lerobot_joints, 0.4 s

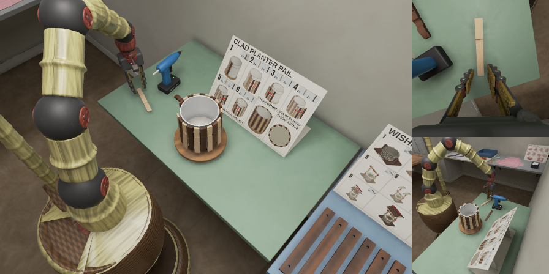R joints -41 20 25 91 -2 45 -29, 472 371 43, -1 -4 -100, -94 33 0, 36. Torso joints 122. Base. Camera 23 -472 1001, 40 38 -83, 69 -72 0
{"j1.pos": -40.6, "j2.pos": 20.2, "j3.pos": 24.7, "j4.pos": 91.3, "j5.pos": -1.8, "j6.pos": 45.4, "j7.pos": -28.7, "grip.pos": 27, "t1.pos": 122.3, "forward.pos": 0.0, "left.pos": 0.0, "turn_left.pos": 0.0}

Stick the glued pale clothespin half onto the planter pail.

{"j1.pos": -40.5, "j2.pos": 21.0, "j3.pos": 25.4, "j4.pos": 91.3, "j5.pos": -1.8, "j6.pos": 43.9, "j7.pos": -28.7, "grip.pos": 24, "t1.pos": 122.3, "forward.pos": 0.0, "left.pos": 0.1, "turn_left.pos": 0.0}
